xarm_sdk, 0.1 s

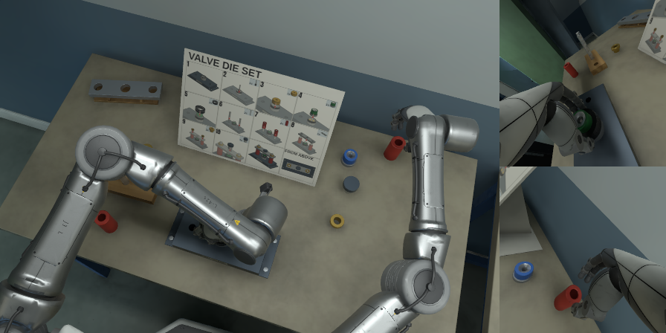R 825 -449 109, 0 0 -100, 90 44 0, 49, tips 13 18 134, 26 83 136, 7 83 136, -11 43 71. L 451 -48 74, -1 0 -100, 16 -99 -1, 53, tips 13 -16 134, 24 -86 136, 4 -84 136, -11 -47 60. Base. Camera 174 -203 1157, 40 11 -91, 26 -97 -1
right.set_servo_cartesian([825.0, -449.3, 108.9, 180.0, -0.1, 116.4])
right.set_gripper_position(402)
right.move_thumb(13.3, 18.1, 133.9)
right.move_index(25.7, 83.2, 135.6)
right.move_middle(6.8, 83.4, 135.5)
right.move_ring(-11.0, 43.5, 71.5)
left.set_servo_cartesian([450.7, -47.5, 73.7, -179.7, 0.4, 9.2])
left.set_gripper_position(433)
left.move_thumb(12.9, -15.7, 133.9)
left.move_index(24.1, -85.9, 135.5)
left.move_middle(4.4, -83.6, 135.5)
left.move_ring(-10.7, -46.9, 60.2)
base.move(0.0, 0.0, 0.0)

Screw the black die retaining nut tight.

right.set_servo_cartesian([825.7, -449.3, 108.2, 180.0, -0.1, 116.4])
right.set_gripper_position(400)
right.move_thumb(13.4, 17.8, 133.9)
right.move_index(25.7, 83.4, 135.6)
right.move_middle(6.8, 83.5, 135.5)
right.move_ring(-11.0, 43.3, 70.9)
left.set_servo_cartesian([454.1, -47.5, 73.5, -180.0, 0.0, 8.6])
left.set_gripper_position(438)
left.move_thumb(13.0, -15.4, 133.8)
left.move_index(24.1, -86.5, 135.4)
left.move_middle(4.7, -83.8, 135.3)
left.move_ring(-10.7, -47.0, 60.2)
base.move(0.0, 0.1, 0.0)
